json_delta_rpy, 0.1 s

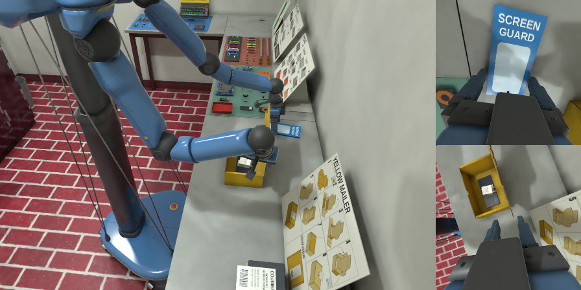R 543 -178 1017, 9 49 -87, 98 -18 0, 40. L 624 285 819, 13 -2 -99, -16 -99 0, 94. Base. Camera 478 -954 1773, -9 74 -66, 99 11 0

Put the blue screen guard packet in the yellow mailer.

{"left": {"position": {"x": 0.1, "y": -0.1, "z": -1.8}}}
